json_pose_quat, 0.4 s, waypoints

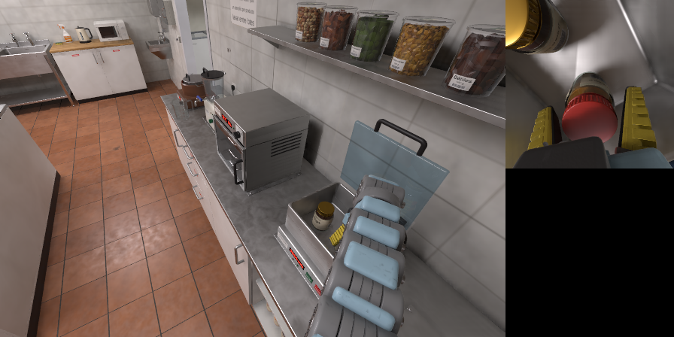R 594 498 181, 0 1 -100, 100 10 0, 92. Base. Camera 225 84 898, 5 75 -66, 100 -6 0
{"arm": {"position": [0.594, 0.498, 0.181], "rotation": [0.003, -0.672, -0.740, -0.004], "gripper": 0.092}, "base": [0.000, 0.000, 0.000]}

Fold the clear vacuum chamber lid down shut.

{"arm": {"position": [0.597, 0.506, 0.289], "rotation": [-0.014, -0.665, -0.746, -0.030]}}
